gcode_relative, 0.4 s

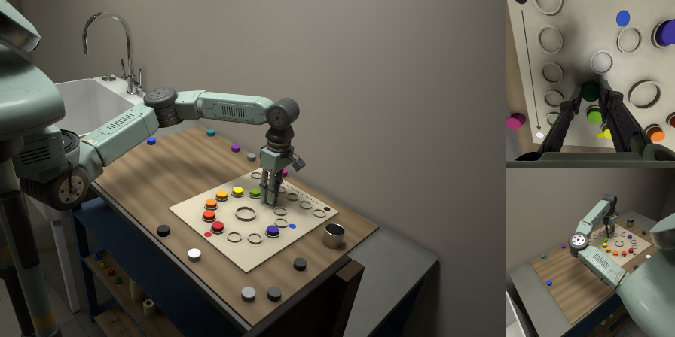R 707 -264 46, -1 0 -100, -100 -9 1, 28. Base. Camera -29 -850 678, 64 58 -51, 71 -70 9

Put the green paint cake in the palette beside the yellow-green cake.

G91 G1 X-0.2 Y0.2 Z-2.6 A0.0 B0.0 C0.0 S38.2
